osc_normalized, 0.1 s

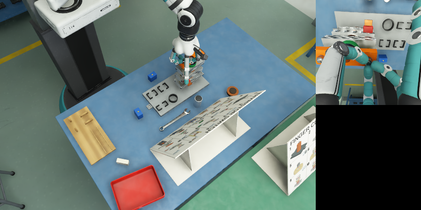R 607 205 197, 0 0 -100, -84 -55 0, 10, tips 0 -14 132, 103 -33 138, 8 10 133, -8 10 133, -106 -34 135. Base. Camera 1035 -326 1025, -36 33 -87, 67 74 0

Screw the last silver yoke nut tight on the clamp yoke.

[0.000, 0.000, 0.000, 0.000, 0.000, 0.000, 0.82, 0.000, -0.014, -0.001, 0.000, 0.000, 0.000, 0.003, 0.008, 0.000, -0.007, 0.009, -0.001, 0.000, 0.000, 0.000, 0.000, 0.000, 0.000]
